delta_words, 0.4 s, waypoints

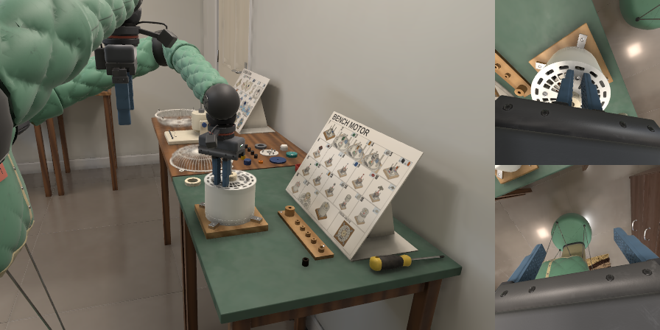R -224 171 733, 0 100 0, 22 0 -98, 110. L -57 402 946, 0 100 0, -90 0 44, 14. Camera 540, 1 35 94, 100 -3 0

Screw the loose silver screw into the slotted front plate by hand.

R right 0 tipaway 0 L up 1 ccw 53
